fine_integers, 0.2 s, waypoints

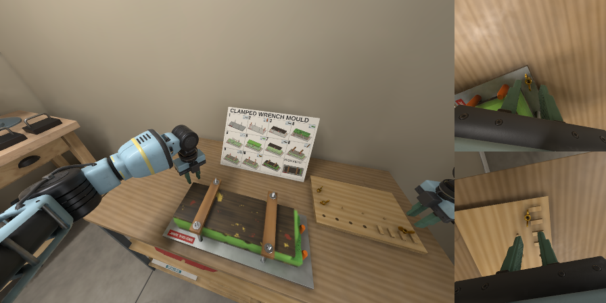R 388 -605 106, -1 0 -100, -97 23 1, 27. L 571 143 83, 0 0 -100, 62 -79 0, 32. Base. Head 0 40. Camera 154 0 582, 77 0 -64, 0 -100 0
38780,-60548,10611,19389,-24561,-128,2724,57134,14276,8348,-29654,-10290,-97,3200,0,0,0,15,6988

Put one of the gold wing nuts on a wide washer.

38469,-62102,8557,18728,-25107,-34,2724,57125,14299,8346,-29687,-10141,-201,3200,49,23,2,-62,6979
